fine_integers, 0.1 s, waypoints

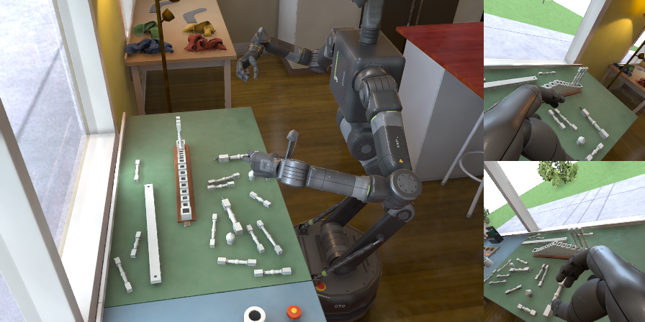R 371 -294 1077, -22 84 -50, 97 25 0, 24, tips 15 27 124, 24 66 125, 6 66 125, -10 40 66, -22 39 59. L 366 296 1076, -22 -84 -50, -97 26 0, 96, tips 15 12 123, 23 -106 124, 6 -106 125, -10 -40 66, -22 -39 60. Base. Camera 510 1419 1893, -5 -80 -59, -100 6 0
37120,-29410,107695,-13410,-17361,-7749,2427,1483,2713,12421,2372,6644,12524,629,6635,12514,-974,4004,6601,-2161,3908,5916,36594,29621,107632,13408,-17414,7726,9600,1511,1229,12299,2325,-10553,12429,596,-10617,12530,-974,-4019,6599,-2150,-3936,5961,0,0,0

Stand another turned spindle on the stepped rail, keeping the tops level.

37090,-29277,107763,-13416,-17369,-7731,2438,1553,2651,12425,2369,6650,12522,626,6660,12519,-975,4004,6615,-2127,3911,5846,36637,29735,107588,13477,-17366,7690,9600,1505,1201,12308,2308,-10565,12424,600,-10619,12530,-976,-4022,6592,-2066,-3856,5915,-2815,-1318,-1876
